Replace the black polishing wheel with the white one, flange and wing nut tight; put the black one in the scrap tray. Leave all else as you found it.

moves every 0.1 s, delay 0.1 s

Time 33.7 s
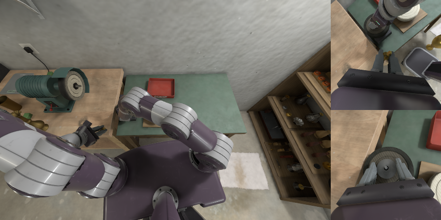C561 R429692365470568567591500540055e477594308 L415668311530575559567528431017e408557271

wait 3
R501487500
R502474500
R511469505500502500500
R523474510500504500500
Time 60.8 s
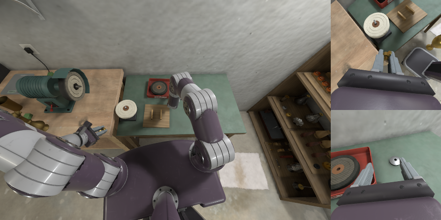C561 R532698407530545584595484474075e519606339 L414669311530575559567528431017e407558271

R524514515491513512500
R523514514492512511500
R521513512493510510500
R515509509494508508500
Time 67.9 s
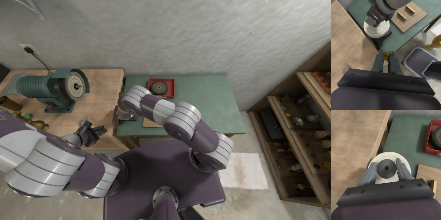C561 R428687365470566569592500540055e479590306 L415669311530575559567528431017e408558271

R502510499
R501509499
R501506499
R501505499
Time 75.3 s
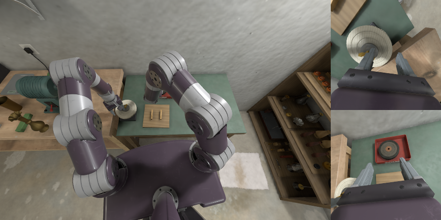C561 R484665381500566575600500500075e503564314 L420689351500600500422500438060e430571318

L502499521500489501500
L515499515500489501500
L524499504501489501500
L529499494501490500500
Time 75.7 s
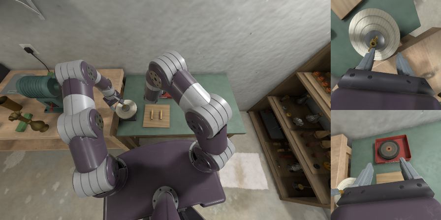C561 R484665381500566575600500500075e503564314 L420689359500600499433499426059e431575321

L528499482501490500500
L523499475500490499500
L511499474500489499500
L498499477500489499500
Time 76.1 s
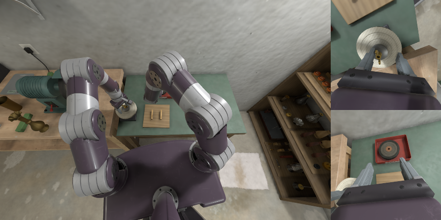C561 R484665381500566575600500500075e503564314 L430689354500600500445500416060e437571319

L485499485499490500500
L477500494499490500500
L475500506500489500500
L479499515500489500500
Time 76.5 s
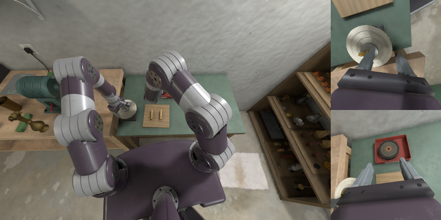C561 R484665381500566575600500500075e503564314 L426689348500600500459500409060e433570317

L491499520500489501500
L506500520500489501500
L520499515501489501500
L529499508501489500500
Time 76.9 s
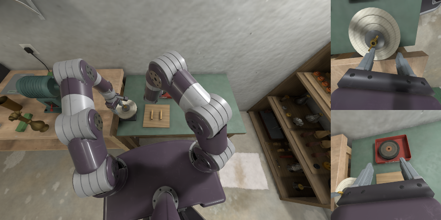C561 R484665381500566575600500500075e503564314 L422689355500600499475499403059e432573320

L532499497501489500500
L531499488500490500500
L521499481500490500500
L508499478501489499500
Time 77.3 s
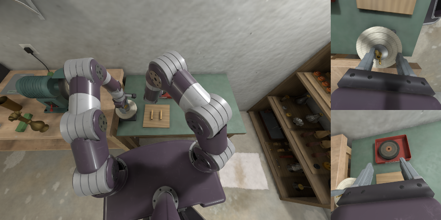C561 R484665381500566575600500500075e503564314 L434689355500600499491499400060e439572320

L493499479500489499500
L481499484499490499500
L475500494499490500500
L475500503500489500500
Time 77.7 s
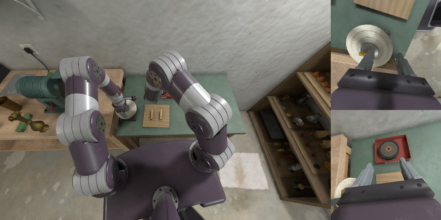C561 R484665381500566575600500500075e503564314 L432689348500600500506500400060e437569318

L483499513500488500500
L495499519500489501500
L510499521500489501500
L522499520500489501500
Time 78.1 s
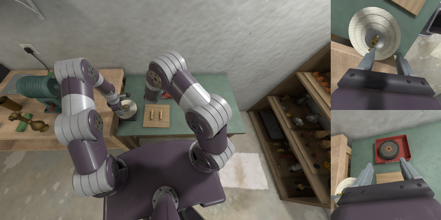C561 R484665381500566575600500500075e503564315 L425689352500600499522499403059e434572319

L530499512501490500500
L533499504501490500500
L527499493501489500500
L517500484501489500500
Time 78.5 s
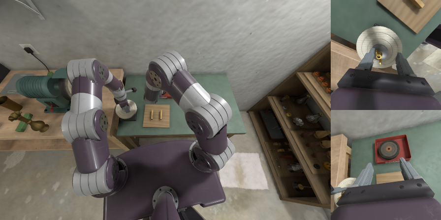C561 R484665381500566575600500500075e503564314 L436689358500600499538500407060e441573321

L503499478500489499500
L490499476500490499500
L480500482500490500500
L476500490499489500500
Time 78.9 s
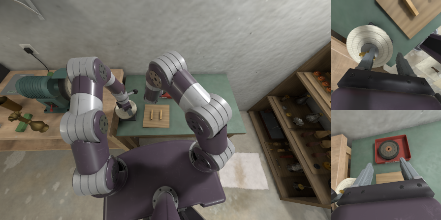C561 R484665381500566575600500500075e503564314 L438689350500600501552500415060e441570318

L479499503499489500500
L486499514500489500500
L498499523500489501500
L508500527500489501500
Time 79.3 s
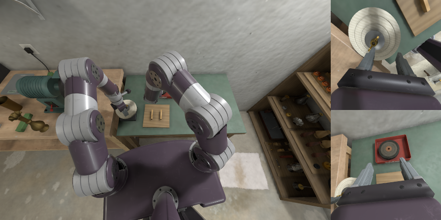C561 R484665381500566575600500500075e503564315 L430690351501600500565499424059e436571319

L514499522
L513500515501498500500
L500506507
L486511502
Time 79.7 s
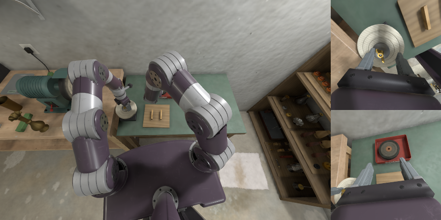C561 R484665381500566575600500500075e503564314 L434690360500600499572499431060e440575322

L486508499
hold
L500499499
L501498499500500501460
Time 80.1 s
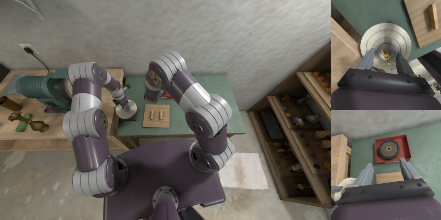C561 R484665381500566575600500500075e503564314 L430693361501600500572499431060e437579323

L501499499500500501460
L501499499500500500460
L501499499500500500475
hold
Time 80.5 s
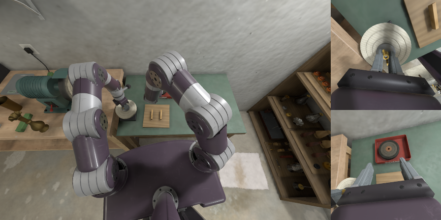C561 R484665381500566575600500500075e503564314 L430693361500600500572500431020e436578323

hold
hold
hold
L500499499500504500500
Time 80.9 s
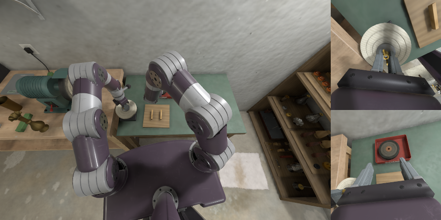C561 R484665381500566575600500500075e503564314 L430693361500600500572500431018e437578323

L500499499500523500500
L500499499500544500500
L500499499500555500500
L501499499500555500500
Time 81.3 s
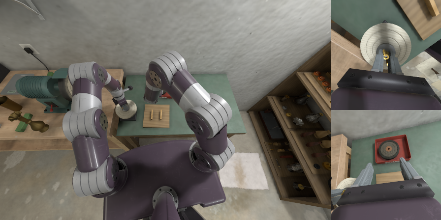C561 R484665381500566575600500500075e503564314 L430693361500600500546500411018e437578323

L501499499500548500500
L501499499499541500500
L501499499499531500500
L501499499500522500500
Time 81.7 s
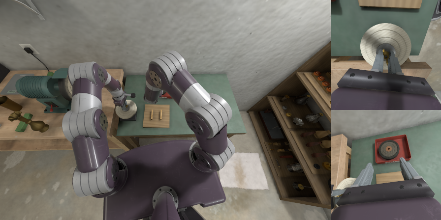C561 R484665381500566575600500500075e503564314 L430693361500600500476500403018e437578322

L500499499500514500500
hold
hold
L501499499500505500539
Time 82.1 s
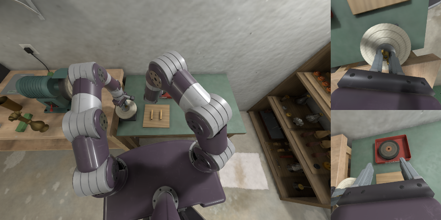C561 R484665381500566575600500500075e503564314 L430693361500600500460500408021e437578322

hold
hold
hold
L500496499
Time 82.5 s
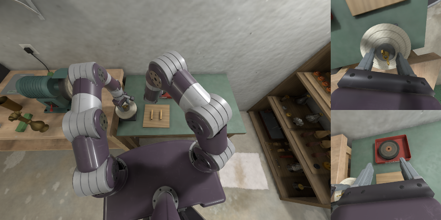C561 R484665381500566575600500500075e503564314 L430693361500600500457500410060e437578322

L500485499
L501471497501500499500
L505461487504500495500
L508459475507500490500
